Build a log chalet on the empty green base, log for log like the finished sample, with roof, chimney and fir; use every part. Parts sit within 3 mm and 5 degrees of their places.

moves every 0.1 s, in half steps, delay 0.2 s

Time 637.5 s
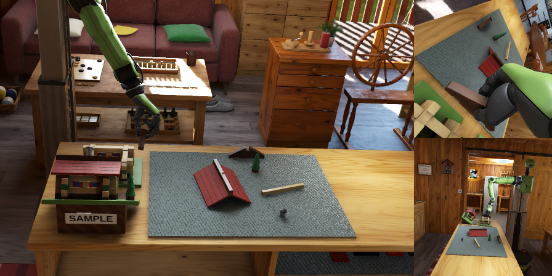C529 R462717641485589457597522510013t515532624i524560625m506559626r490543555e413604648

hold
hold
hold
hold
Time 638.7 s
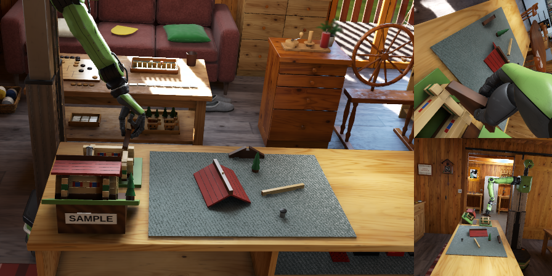C529 R449717640484589457597522510013t516531624i523561625m506559626r490543555e399604647

R493514495512498495500
R492524494518500487500
R490534495521502481500t499513496
R489536499515502481500
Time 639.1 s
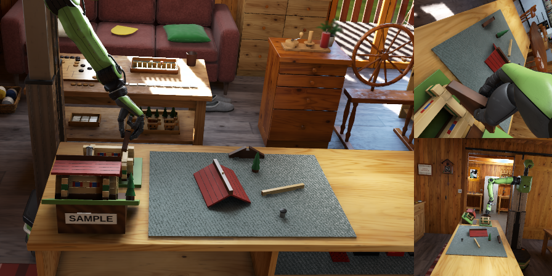C529 R448719639487592462598519512013t516531624i523561625m506559626r490543555e395606647

R492532500508500485500
R499526501502500490500
R501520501499500493500
hold
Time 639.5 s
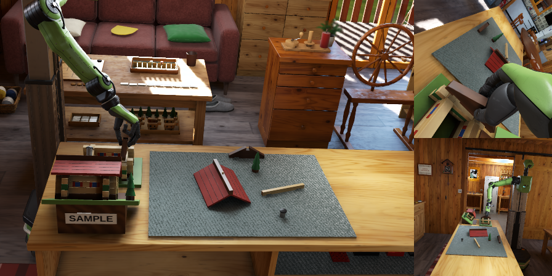C529 R446727639498596471599506512013t515531624i523561625m506559626r490543555e380620650

hold
hold
R499500501
R499500501503496500500
